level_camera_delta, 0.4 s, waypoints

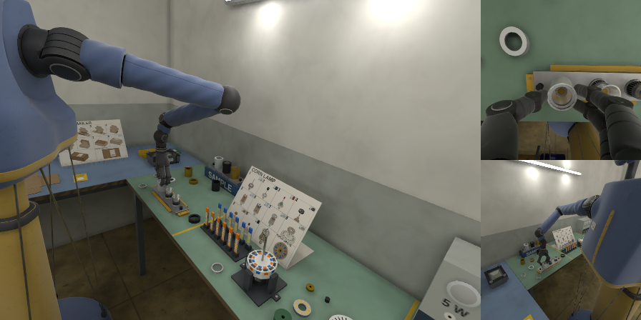R -390 648 1254, 0 100 0, 61 0 -79, 43, tips 0 -33 176, 15 32 178, -15 32 177. Base. Camera 730, 4 36 93, 100 -10 0

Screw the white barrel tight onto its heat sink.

R502501500500589500485t500522493i500482495m500484496 B500500500
